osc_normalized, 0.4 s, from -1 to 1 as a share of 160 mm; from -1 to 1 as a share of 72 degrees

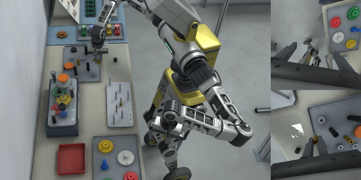R 378 -305 931, 0 0 -100, 97 -25 0, 15. L 297 394 1092, 0 0 -100, 77 -64 0, 110. Base. Camera 726 1016 2261, -27 -60 -76, -93 36 5

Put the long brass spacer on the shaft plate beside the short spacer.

[-0.039, 0.426, 0.334, 0.000, 0.000, 0.000, 1.00, 0.000, 0.000, 0.000, 0.000, 0.000, 0.000, -1.00, 0.000, 0.000, 0.000]
